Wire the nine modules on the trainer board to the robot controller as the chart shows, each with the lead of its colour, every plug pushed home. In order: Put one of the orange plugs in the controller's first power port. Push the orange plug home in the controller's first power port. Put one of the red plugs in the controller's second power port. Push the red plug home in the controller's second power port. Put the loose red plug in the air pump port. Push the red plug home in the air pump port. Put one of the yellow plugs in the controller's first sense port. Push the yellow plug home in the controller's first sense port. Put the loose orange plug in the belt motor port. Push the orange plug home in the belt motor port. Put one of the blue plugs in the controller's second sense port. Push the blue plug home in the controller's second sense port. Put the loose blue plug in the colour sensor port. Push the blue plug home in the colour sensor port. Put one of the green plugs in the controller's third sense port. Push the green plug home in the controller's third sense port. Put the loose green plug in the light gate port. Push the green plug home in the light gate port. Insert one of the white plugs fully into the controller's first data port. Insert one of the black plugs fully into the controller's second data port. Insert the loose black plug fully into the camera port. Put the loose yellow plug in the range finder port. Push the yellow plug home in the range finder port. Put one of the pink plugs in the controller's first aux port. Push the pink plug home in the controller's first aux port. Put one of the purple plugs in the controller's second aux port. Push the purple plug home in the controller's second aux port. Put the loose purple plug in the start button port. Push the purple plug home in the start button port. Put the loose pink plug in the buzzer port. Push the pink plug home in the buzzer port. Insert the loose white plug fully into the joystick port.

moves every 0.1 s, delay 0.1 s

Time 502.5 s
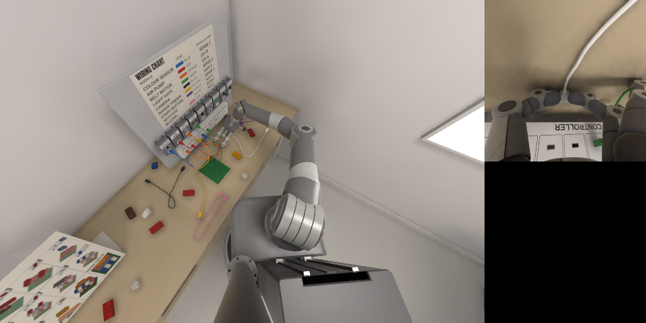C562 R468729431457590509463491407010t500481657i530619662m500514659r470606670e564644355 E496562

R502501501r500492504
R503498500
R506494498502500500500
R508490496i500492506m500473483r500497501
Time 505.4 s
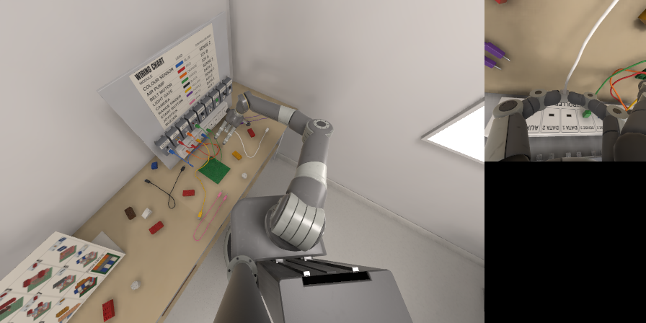C562 R474710426458590511462493408010t500481658i530626655m500514660r470626656e576634353 E496562

R484478491499503497500
R481496492499504499500
R479511495500504500500
R479521499500502501500
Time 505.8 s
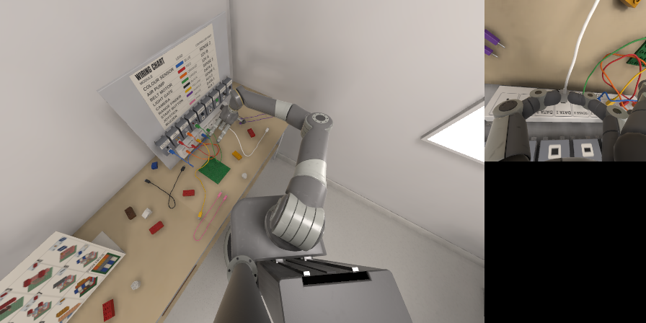C562 R467704423461591512457493410010t500481658i530626655m500514660r470626656e573627356 E496562

R481524505501501502500e485520502
R483520508
R486515508
R490509506
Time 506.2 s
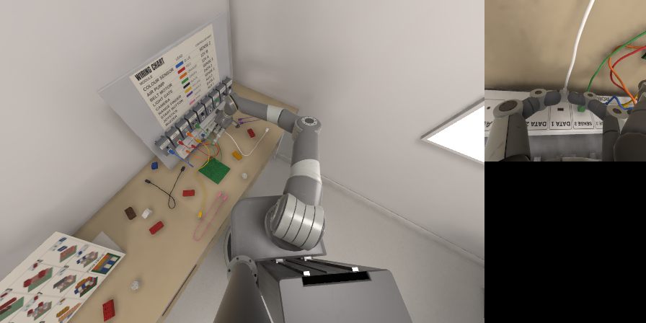C562 R459713425460591513456493410010t500481658i530626655m500514660r470626656e565634357 E496562

R494506504
R498502502
hold
hold
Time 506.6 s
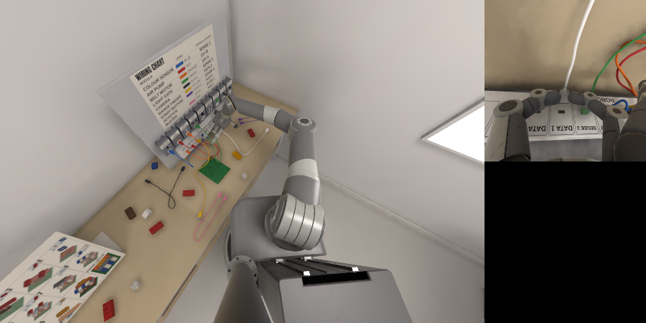C562 R456715427459590513456493410010t500481658i530626655m500514660r470626655e561635358 E496562

R500500500
R500499501501501500500
R497496502503501499500
R494493503504500498500
R493493504503500498500
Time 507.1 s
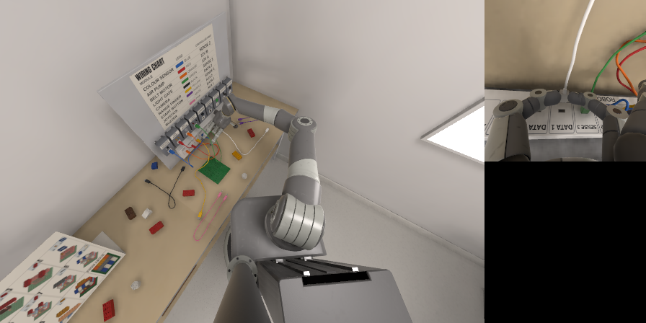C562 R456714427460590515455495411010t500481658i530626655m500514660r470626655e561635358 E496562

R493495504
R496497504
R498498502
hold
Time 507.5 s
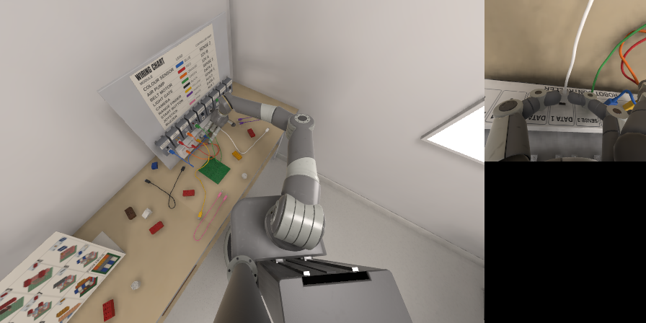C562 R453712429461591517455498411010t500481658i530626655m500514660r470626655e559632359 E496562

R499500500
hold
hold
R500499500
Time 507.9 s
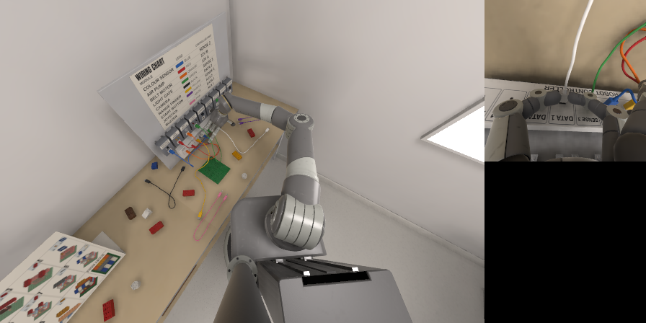C562 R453712429461591517455498411010t500481658i530626655m500514660r470626655e558632360 E496562

R500498500
hold
R499500501
R499500501
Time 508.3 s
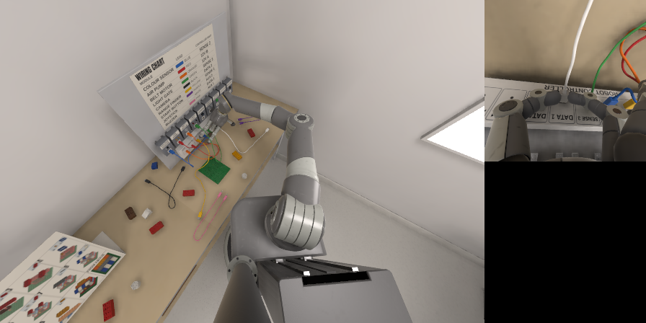C562 R453712429461591517455498411010t500481658i530626655m500514660r470626655e558632360 E496562

R499499501
R499499501
R499500500
R499501500
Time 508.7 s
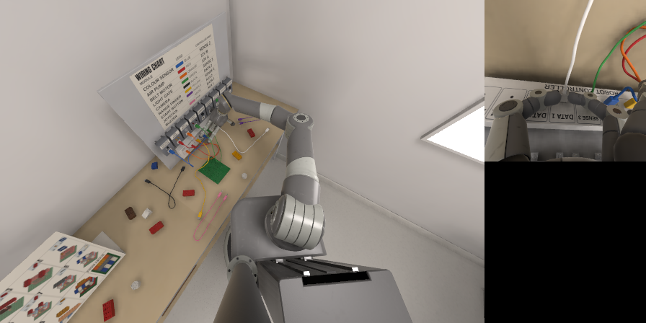C562 R452712430461591517455498411010t500481658i530626655m500514660r470626655e557632360 E496562

R499500500
R498500500
hold
hold
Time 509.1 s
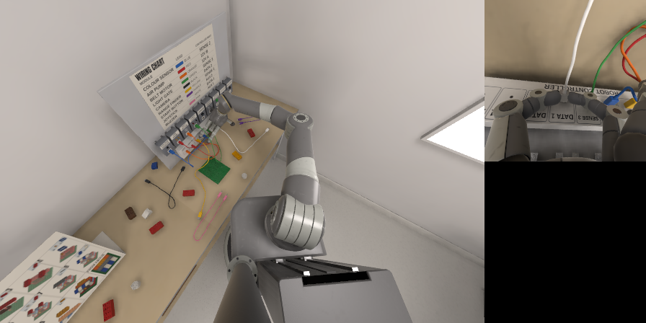C562 R452712430461591517455498411010t500481658i530626655m500514660r470626655e557632360 E496562

R500501501501499502500e505509497
R500502500502500504500e509512496
R499501500503500502500
R499500500503500500500
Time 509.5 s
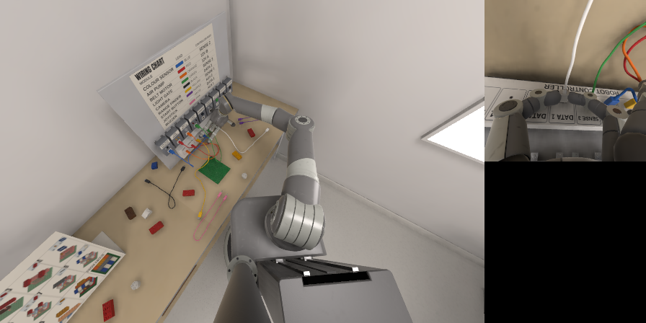C562 R452712429458589519456498410010t500481658i530626655m500514660r470626655e559634359 E496562

R498500500502500499500
R498501501
R498501501497500502500
R498501501495500504500
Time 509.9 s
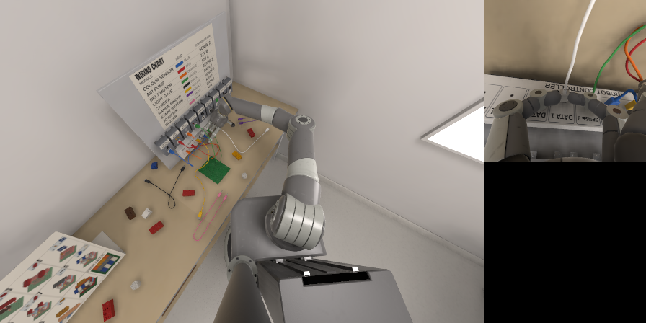C562 R452712430459589521456500410010t500481658i530626655m500514660r470626655e560634359 E496562

R498500501497500502500
R497500501501500499500
hold
hold
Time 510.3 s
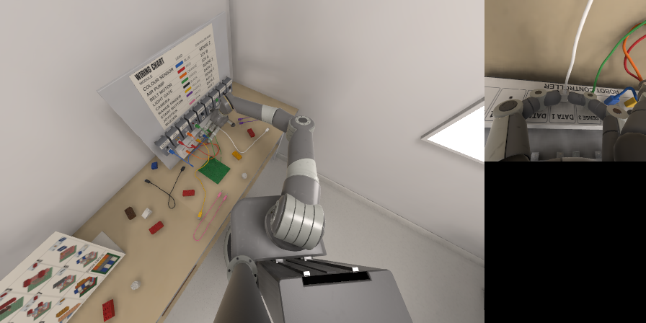C562 R452712430458589519455497411010t500481658i530626655m500514660r470626655e559635359 E496562

hold
R499500500499499501500
R500500500498499501500
R500501499498500501500
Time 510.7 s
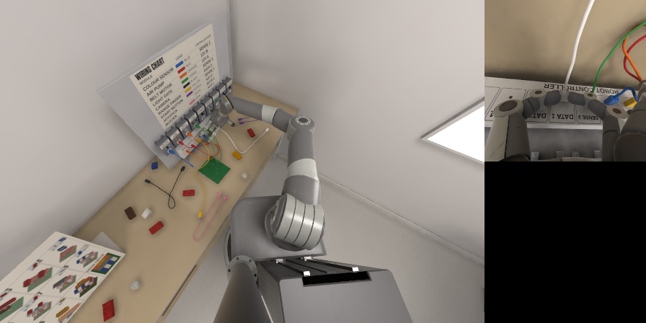C562 R452712430457588518456496410010t500481658i530626655m500514660r470626655e560635359 E496562

R500500499498500501500
R500500500498500501500
R499500500
hold
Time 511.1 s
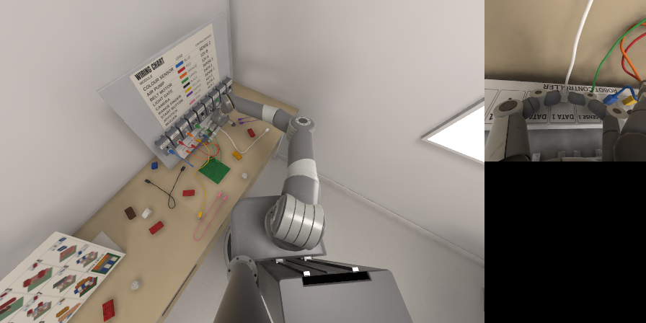C562 R452712430455588515456493411010t500481658i530626655m500514660r470626655e560635359 E496562

R498500500
hold
R498501501
R497501501
hold
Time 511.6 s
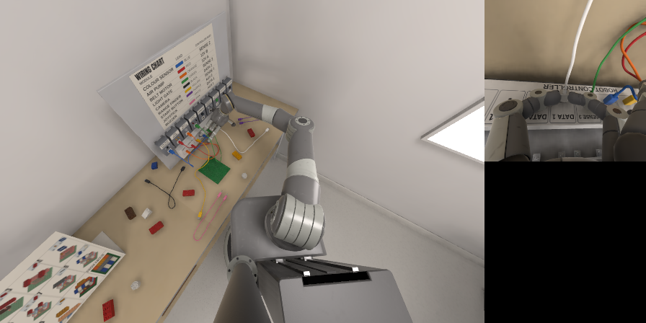C562 R452712430455588515456493411010t500481658i530626655m500514660r470626655e559635359 E496562

hold
hold
R499500500501500499500
R500500499502500499500
R500501499502500499500
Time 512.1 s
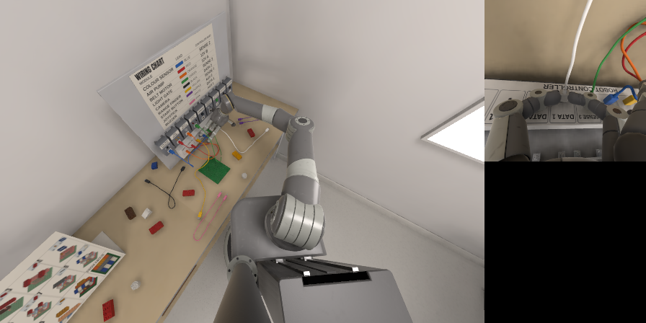C562 R452712430456588516456494411010t500481658i530626655m500514660r470626655e559635359 E496562

R500501500502500499500
hold
R500500501501500499500
hold
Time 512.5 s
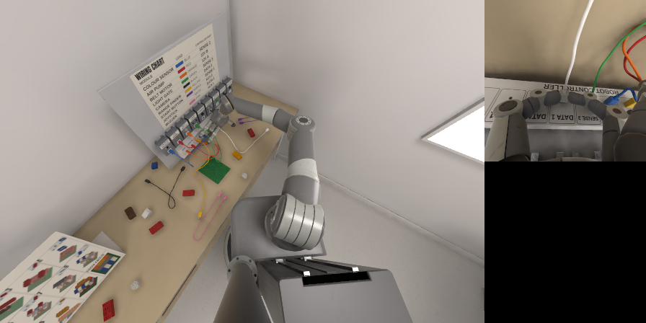C562 R452712430457588518455497411010t500481658i530626655m500514660r470626655e560635359 E496562

R499499501499500500500
R499499501498500501500
R499500500
R499500500499500501500
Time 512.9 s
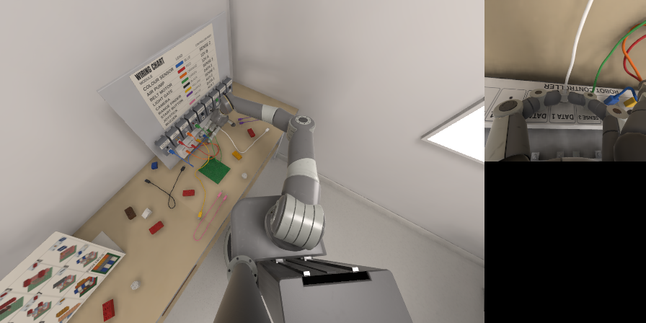C562 R452712430457589518456496411010t500481658i530626655m500514660r470626655e560634359 E496562

R498500500498500501500
R498501500499500500500
R499501500501500500500
R499501500502499499500
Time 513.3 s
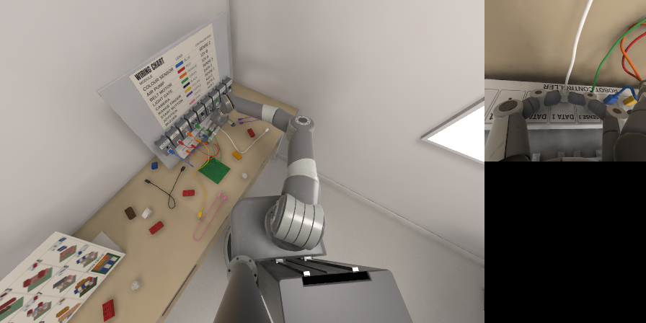C562 R452712430456588516455494411010t500481658i530626655m500514660r470626655e559635359 E496562

R499501501502499499500
R498500501501500499500
hold
R498500501499500500500
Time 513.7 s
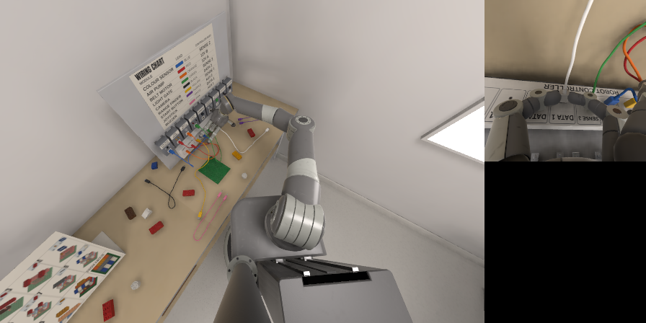C562 R452712430457589518456497410010t500481658i530626655m500514660r470626655e559634359 E496562

R498500501499500501500e499505499
hold
R497501501
hold
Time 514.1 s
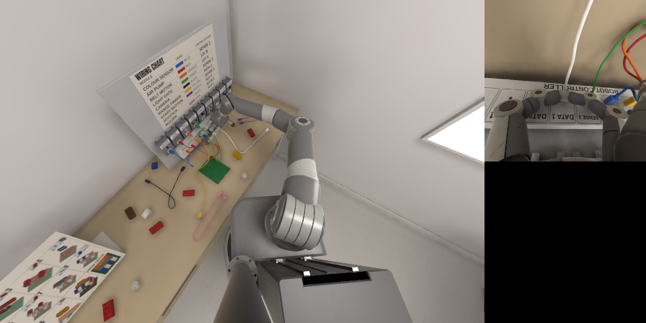C562 R452712430456588517456496410010t500481658i530626655m500514660r470626655e559635359 E496562

hold
R499500500
R501500499
R502501498
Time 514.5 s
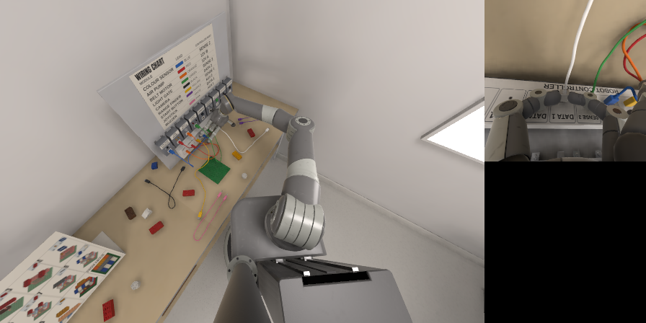C562 R452712430456588517456496410010t500481658i530626655m500514660r470626655e560635359 E496562

hold
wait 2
R499500501
R498499501
R498499501501500499500
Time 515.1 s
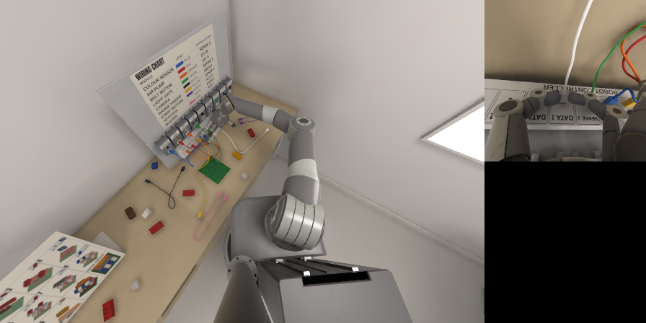C562 R452712429456588517456496410010t500481658i530626655m500514660r470626655e560635358 E496562

R497500501
R496501502501500499500
hold
R496501501499500501500
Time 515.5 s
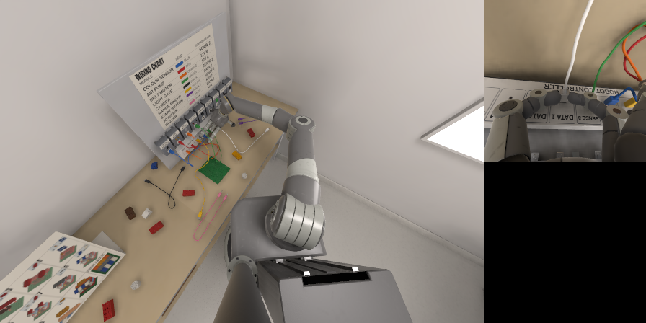C562 R452712430458589518455497411010t500481658i530626655m500514660r470626655e559635359 E496562

R496500501498500502500
R495501502
R495501502
R495501501
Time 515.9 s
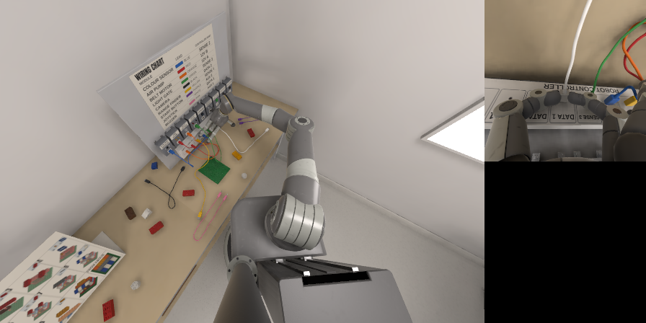C562 R451712430456588517455495411010t500481658i530626655m500514660r470626655e559635359 E496562

R495501501
hold
hold
R495501501502499499500
R495500501503499498500
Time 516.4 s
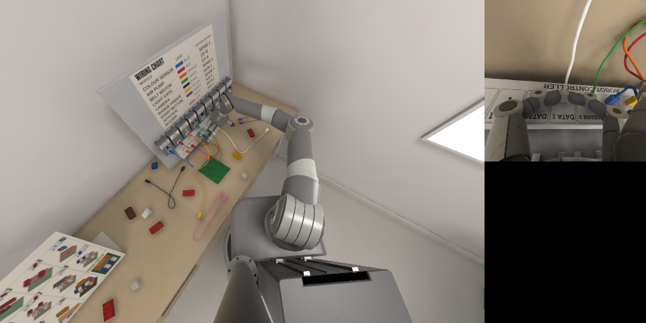C562 R451712430456588517455495411010t500481658i530626655m500514660r470626655e558635359 E496562

hold
R495501501499500500500
R495502501498500501500
R495502501497499502500
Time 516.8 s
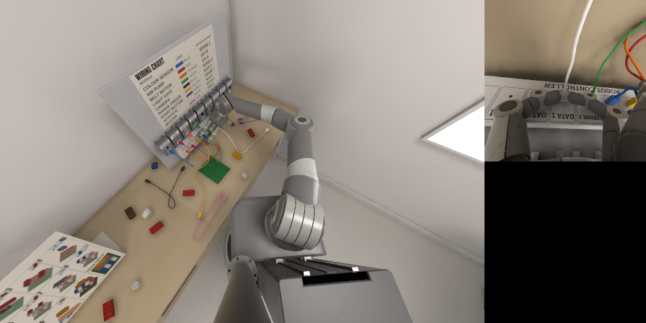C562 R451712430457589518455497411010t500481658i530626655m500514660r470626655e558634359 E496562

hold
R495502501500500500500
R495501501501500499500
R495501501502499499500
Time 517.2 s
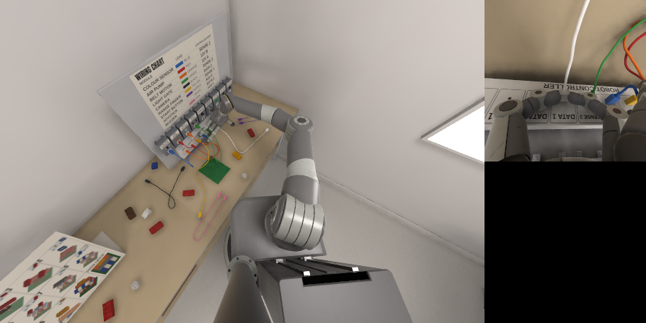C562 R451712430456588516455494411010t500481658i530626655m500514660r470626655e558635359 E496562

hold
hold
hold
hold
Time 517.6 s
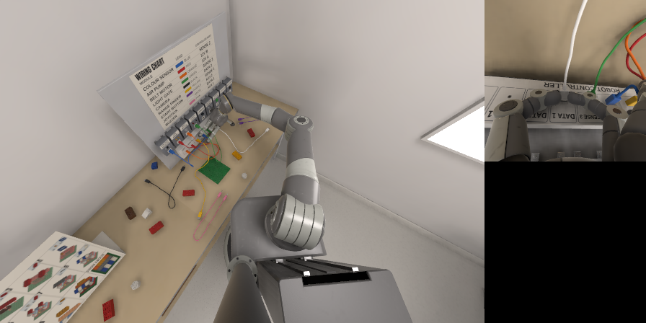C562 R451712431456588517456496410010t500481658i530626655m500514660r470626655e558635359 E496562

R497500500499500499500
R497500500498500498500
R497500500498500497500
R497499500498500496500
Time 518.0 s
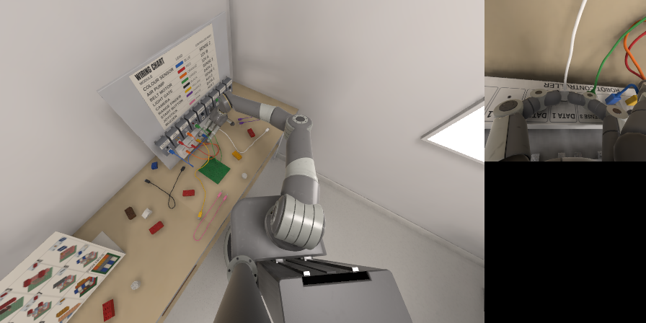C562 R451712431458589516456495410010t500481658i530626655m500514660r470626655e557634360 E496562

hold
R497500500499500499500
R498500500
hold
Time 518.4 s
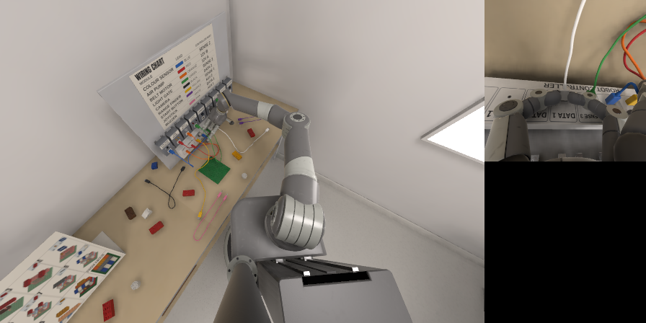C562 R451712431461591514455495411009t500481658i530626655m500514660r470626655e554632361 E496562

hold
R498500500500498500500e499504499
R499500500500497500500
R498500500500497501500
R497500500500497500500
